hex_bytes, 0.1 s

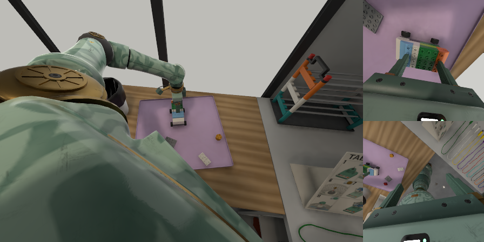R 346 164 71, 0 100 0, 68 0 -73, 110. L -24 574 494, 0 100 2, -10 -2 99, 72. Base. Head 47 56. Camera 685, 0 83 56, 100 0 0

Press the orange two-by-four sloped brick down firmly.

8008008008008008000007FF80482282F8097FD578800800800800800
